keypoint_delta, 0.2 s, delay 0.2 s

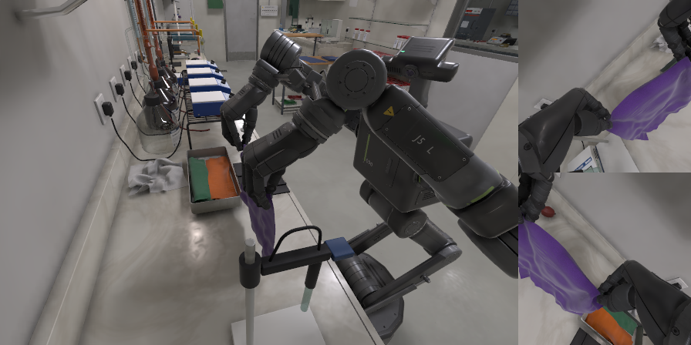R -40 289 531, -1 100 0, -90 -1 -43, 0, tips 14 37 125, 21 51 126, 4 48 126, -13 47 122, -28 49 110. L 15 277 333, -2 100 1, 99 1 11, 0, tips 16 -40 126, 21 -54 127, 4 -49 126, -13 -48 122, -28 -49 110. Base. Camera 547, 1 57 82, 100 -2 0

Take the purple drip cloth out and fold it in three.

R499473512503500501494500498t502516495i499490496m500496498r500500500l500501500 L499483511499499498499499499t500483494i500511496m500505497r500500500l500500500 B500500500
